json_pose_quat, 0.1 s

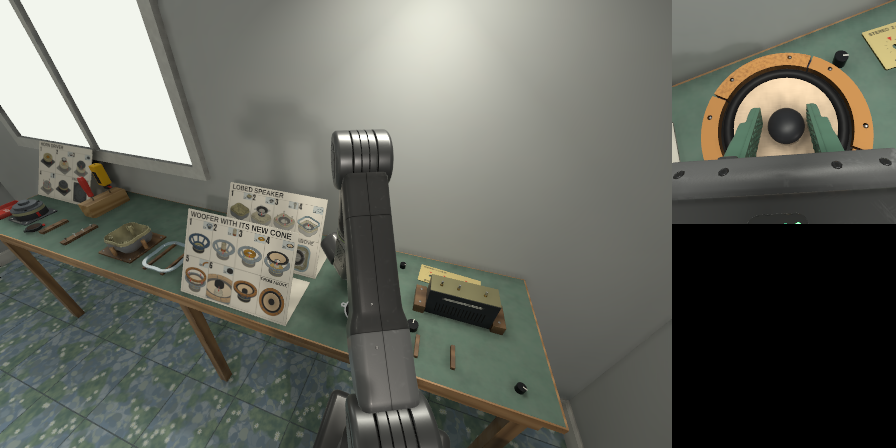R 622 173 94, 69 -25 -68, -34 -94 0, 45. Base. Camera -85 31 758, 76 27 -59, 34 -94 0
{"arm": {"position": [0.622, 0.173, 0.094], "rotation": [0.070, 0.903, -0.156, 0.395], "gripper": 0.045}, "base": [0.000, 0.000, 0.000]}

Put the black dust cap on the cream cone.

{"arm": {"position": [0.600, 0.180, 0.125], "rotation": [0.069, 0.902, -0.156, 0.397]}}
